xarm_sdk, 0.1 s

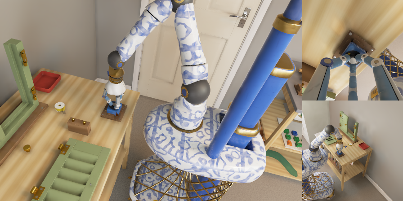R 391 -42 57, 1 -2 -100, -100 -6 -1, 16, tips 0 -16 146, 14 9 147, -13 9 146. Base. Camera 192 709 823, 3 -73 -68, -97 -17 14
arm.set_servo_cartesian([391.3, -41.6, 56.7, -179.5, -1.2, -86.4])
arm.set_gripper_position(95)
arm.move_thumb(0.0, -15.7, 146.2)
arm.move_index(13.8, 8.7, 146.9)
arm.move_middle(-13.2, 8.7, 146.2)
base.move(0.0, 0.0, 0.0)

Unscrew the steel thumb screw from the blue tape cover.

arm.set_servo_cartesian([391.4, -41.6, 56.5, -179.2, -1.2, -94.3])
arm.set_gripper_position(107)
arm.move_thumb(0.0, -16.0, 146.1)
arm.move_index(14.3, 9.0, 146.7)
arm.move_middle(-13.8, 9.0, 146.0)
base.move(0.1, -0.2, 0.0)
